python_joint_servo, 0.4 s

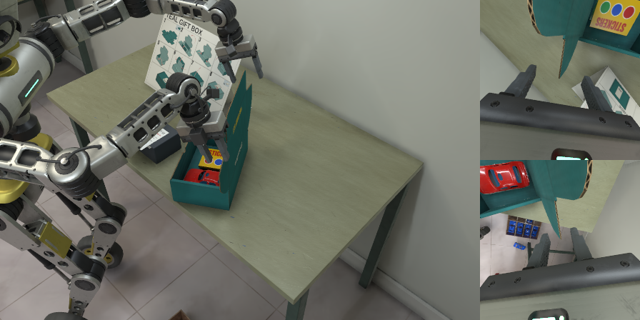R joints 90 15 -72 67 67 -96 -36, 598 -85 1048, 33 -4 -94, 94 -10 33, 36. L joints 106 35 -104 59 98 -75 -72, 635 270 1049, 33 -4 -94, -94 10 -33, 79. Torso joints 405. Base. Camera 747 -854 1818, -8 70 -71, 99 11 -1
right.servo_j([1.574, 0.263, -1.262, 1.175, 1.168, -1.671, -0.627])
right.gripper.move(0.036)
left.servo_j([1.853, 0.603, -1.811, 1.037, 1.711, -1.303, -1.259])
left.gripper.move(0.079)
torso.move(0.405)
base.move(0.000, 0.000, 0.000)

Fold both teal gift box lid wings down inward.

right.servo_j([1.520, 0.246, -1.302, 1.103, 1.185, -1.602, -0.654])
left.servo_j([1.780, 0.541, -1.844, 0.933, 1.734, -1.276, -1.302])
left.gripper.move(0.031)
torso.move(0.406)
